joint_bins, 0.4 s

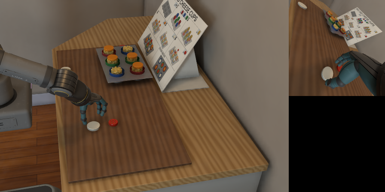R joints 112 52 78 118 -20 42 -67, 373 -188 53, 0 0 -100, 79 61 0, 54, tips 13 6 105, 18 73 105, 3 73 105. Torso joints 532. Base. Camera 286 -1123 788, 22 79 -57, 97 -25 3

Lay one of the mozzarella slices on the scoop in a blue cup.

121 133 118 128 123 121 126 173 128 128 128 128 128 128 128 128 128 128 128 128 128
